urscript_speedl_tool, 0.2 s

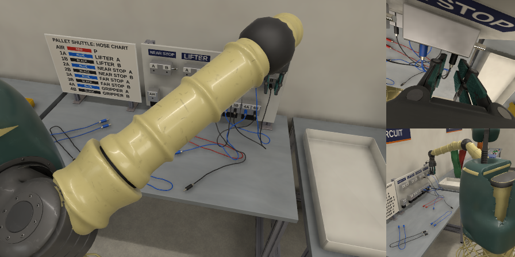R 340 605 975, 0 100 1, 98 0 -18, 28. Base. Camera 1665, 2 65 76, 100 -3 0

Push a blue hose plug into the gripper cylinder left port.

speedl(in_tool([-0.045, 0.002, -0.038, 0.00, 0.00, 0.00]), a=5)
rq_move(190)
set_base([0.000, 0.000, 0.00])
